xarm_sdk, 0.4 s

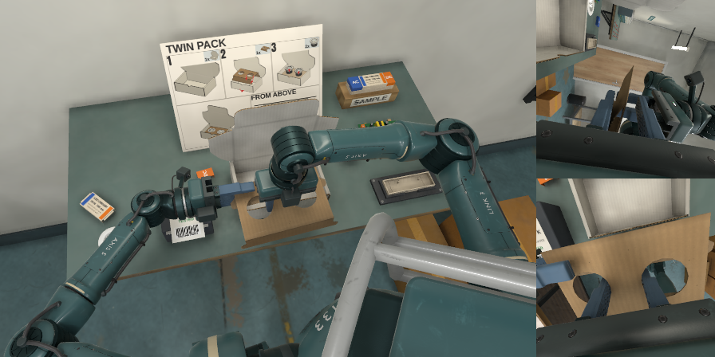R 385 37 205, 0 0 -100, 1 -100 0, 43. L 425 99 205, -3 -100 0, 1 0 100, 33. Base. Camera 67 185 930, 46 -16 -87, -24 -97 5
right.set_servo_cartesian([384.8, 37.1, 205.1, -180.0, -0.2, 0.3])
right.set_gripper_position(333)
left.set_servo_cartesian([425.4, 99.5, 205.5, 90.0, 0.4, -1.6])
left.set_gripper_position(252)
base.move(0.0, 0.0, 0.0)

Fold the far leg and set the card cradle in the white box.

right.set_servo_cartesian([384.4, 36.9, 204.3, -180.3, -0.1, 0.2])
right.set_gripper_position(260)
left.set_servo_cartesian([425.4, 99.3, 206.5, 89.9, 0.4, -1.5])
left.set_gripper_position(1)
base.move(0.1, 0.1, 0.0)
